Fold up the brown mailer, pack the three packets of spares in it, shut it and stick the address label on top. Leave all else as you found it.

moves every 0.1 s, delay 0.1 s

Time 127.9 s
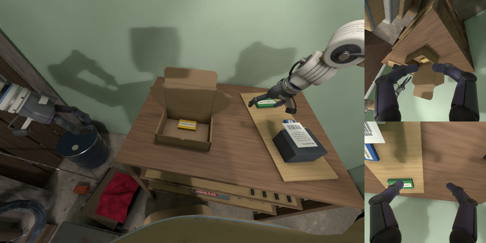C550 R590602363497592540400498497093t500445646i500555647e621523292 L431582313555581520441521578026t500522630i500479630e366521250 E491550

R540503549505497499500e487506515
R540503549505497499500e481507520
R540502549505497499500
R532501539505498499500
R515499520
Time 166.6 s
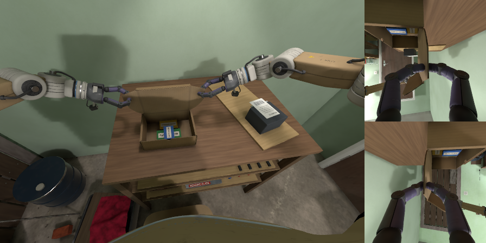C550 R517591365412547503497500400000t500494645i500508646e602540308 L447593355584547528468500595000t500510630i500493631e384542276 E491550

R501498498500501500500t500531478i500458467 L500499497500499500500t500482486i500528475
R501499493500508500500 L500499494500492500500t500482487i500528475
R501499488500516500500e526502485 L500499490500484500500e477503478
R500499483500524500500e531503480 L502500486500475500500i500529475
R498500481500530500500e528506479 L504500486500469500500i500529474
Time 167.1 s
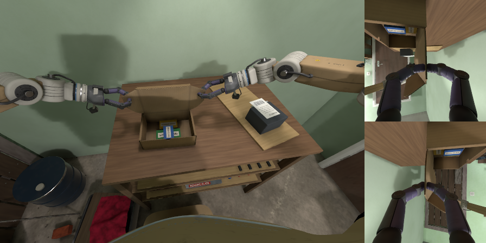C550 R517590362413547516482500402000t500495645i500508645e611540302 L448592353579547540455500589000t500508629i500494631e376543268 E491550

R496500482500532500500e517507486 L505500487500467500500
R493500483500531500500 L507500488500469499500
R491500485500527500500 L509500490500473499500
R489500486500522500500 L511500491500478500500
R487500487501515501500 L514500492500485500500
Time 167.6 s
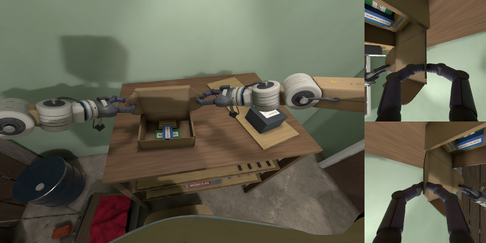C550 R515591355434547558434500425000t500495645i500507645e614543300 L451593348547547575415500553000t500509629i500494631e373547265 E491550

R485500488501508501500 L516500492500492500500
R484500491500505500500 L518501494500496500500
R483500493500505500500 L519501497500496500500
R485500495500506500500t500528481i500457465 L519502498500495500500
R487501494500506500500 L516502498500494501500
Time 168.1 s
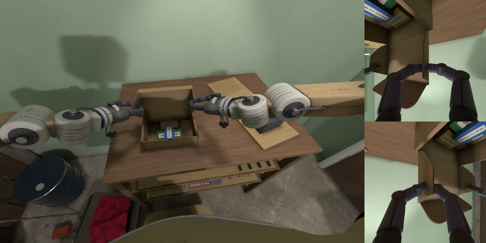C550 R510591351444547568423500436000t500496644i500509647e608545305 L456593346535547581408500539000t500510629i500495631e378549269 E491550

R489504490 L512504495
R490507486501499500500 L510508490501500501500e505508503
R491511483504497500500 L510511486504502501500e501514497
R492513482506496501500e503538489 L509513485506503501500t500481489i500530471
R495516482507495501500e500547485 L507516485507504501500t500482491i500531468
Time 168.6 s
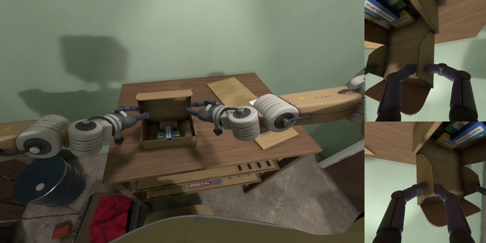C550 R508594347450544574418501443000t500496644i500509647e603551307 L459596343527544585405499531001t500510627i500493633e381554272 E491550

R499519483508495501500 L505519485509504502500
R500521485510495500500 L504521486510504503500t500484495i500532466
R500523487510496500500 L503522488510504504500t500483492i500531469
R499521490510497500500 L502520491509503503500
R499521491509497500500 L503520493509502503500
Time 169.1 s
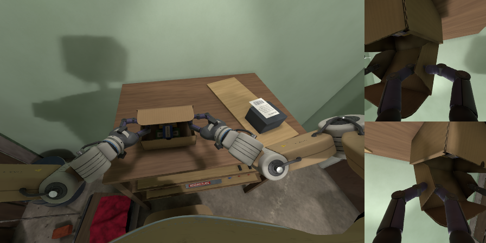C550 R510604340446532578420508441000t500497643i500510647e601576296 L460606335531532590407492535000t500508624i500492634e384572265 E491550

R499517493507498500500 L503516495507501503500e511518496
R498508496 L503507498504501502500t500485495e507507501
hold
hold
Rt500521487i500463475 Lt500489496i500526477
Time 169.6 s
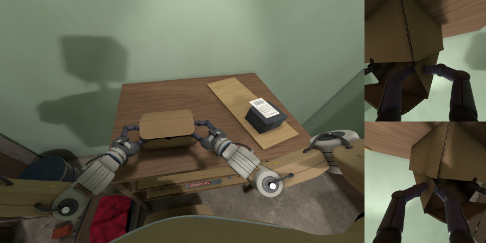C550 R510610338445525580420512441000t500497643i500510647e601581293 L460611333531525592407489535000t500507623i500492634e386577263 E491550

Rt500508497i500486494 Lt500496499i500511494
R497500498t500499500i500501500 Lt500501500i500499500
Rt500497500i500503500 Lt500503501i500497500
Rt500495500i500504499 Lt500505502i500495499
Rt500488502i500508499 Lt500514505i500487496
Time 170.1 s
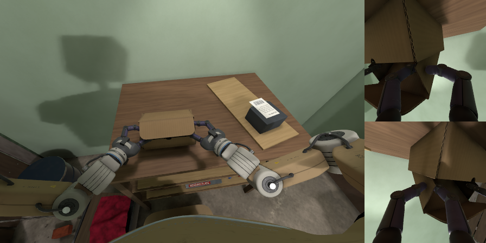C550 R510610337444526579421512440001t500494643i500513648e600581293 L460611333531526591407488535003t500509623i500490635e387577263 E491550

Rt500486502i500507499 L501499500501500501500t500517507i500490497
Rt500486502i500504499 Lt500517506i500494497
Rt500491501 Lt500508503i500500499
Rt500500501i500499500 Lt500496500
Rt500504500 Lt500490499
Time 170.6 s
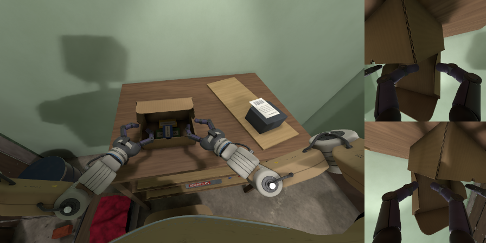C550 R510610337444526579421513440025t500477646i500519646e600581293 L461611334531526592407487535030t500528631i500481631e387577264 E491550

Lt500491499
R501499498 L500498498
R503497496 L498497495
R506495493500499500500 L495495492499500500500
R508493492499498499500 L494493490499502500500
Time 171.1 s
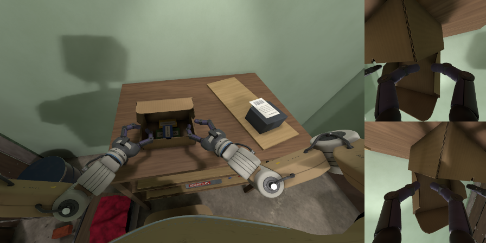C550 R511609336444526579421513439020t500481646i500518647e602580292 L460610332531526591407487535020t500519630i500482631e386577263 E491550

R509491492499496499500e516483503 L494491489499504501500
R514492493500492498500 L490492489499508502500
R521491495501487497500 L482492488500513503500
R531487500501480496500 L472488491499520505500
R538483504499477494500e555432473 L465484493498523505500e457440465
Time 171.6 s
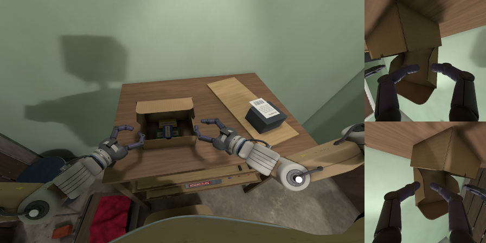C550 R520604334431528567435517426020t500481646i500518647e619562291 L452606327547529584416483552020t500519630i500482631e371561256 E491550

R529490503497484495500 L473489494497516503500
L488496496
R502499500 L498499500499502501500
R500498500500499500500
hold
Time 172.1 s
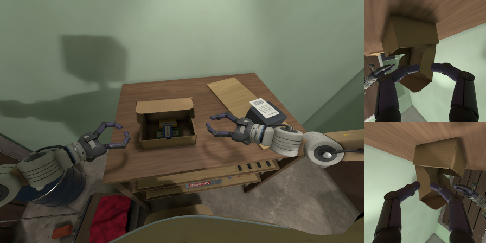C550 R527602335423533556447517417020t500481646i500518647e628551284 L446604326557533575425482564020t500519630i500482631e364551248 E491550

hold
R496498503497494492500t500498500i500502500 L501488502493508508500t500507500i500493500
R493498508493487485500 L500479505485516516500t500515503i500482506
R494497512491485481500 L497475507480519521500t500518508i500481508
R495498511491485480500 L496476508479519522500t500513507
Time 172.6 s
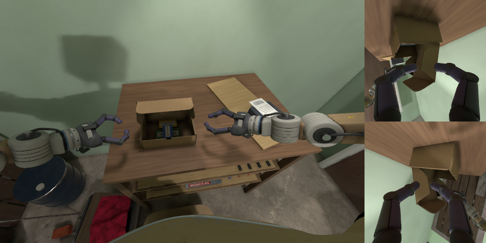C550 R525603338423549541463519409023t500480646i500519647e626543289 L446598327562555556442483580047t500532633i500468636e365536253 E491550

R495497510491485480500 L497475507480519522500t500506504
R494498509491485480500 L498475507480518522500
R493497510491486480500 L499474507480519522500e556448544
R492498510491486480500e450469532 L502474507480518521500
R492498510491485480500e444469529 L512474509484515518500
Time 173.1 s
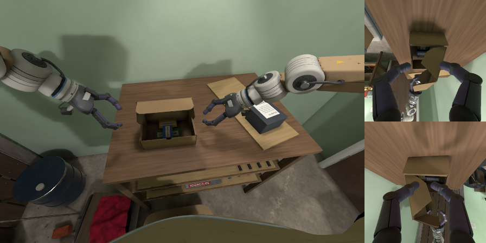C550 R521603342439579511495511401024t500479646i500520647e607527304 L444587330545589511477500597059t500537638i500462639e387509272 E491550

R492498509492486481500 L524477510489511513500t500501501
R488502505494489485500 L538478512494506507500
R485508501496493491500 L547480514498502503500t500501500
R484512498498497495500 L550486514
R485515497500499498500 L549493512
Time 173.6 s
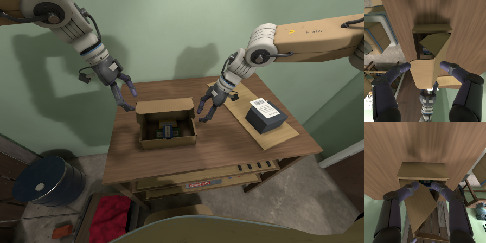C550 R516606345458591494513500401024t500479646i500520647e584521312 L464577337534594496486509599060t500539638i500462639e419503283 E491550

R486515497 L548498510
R489513498 L543501509
R494509498 L526510504
R496506497 L509518499
R497504498 L499520494
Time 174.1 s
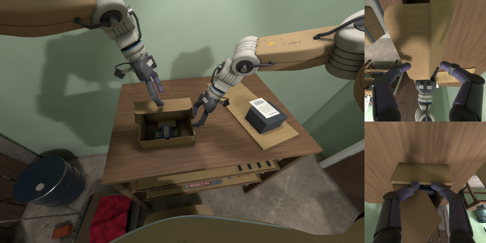C550 R511612344458591494514500401023t500479646i500520646e579525314 L481581341534594496486509599060t500539638i500462639e434509287 E491550

R497505498 L498520492501500499500
Rt500500501 L499521494503500500500
Rt500502500i500496500 L499521496506500500500
Rt500507498i500489497 L498521499508500500500
Rt500512496i500481494 L498521500508500501500
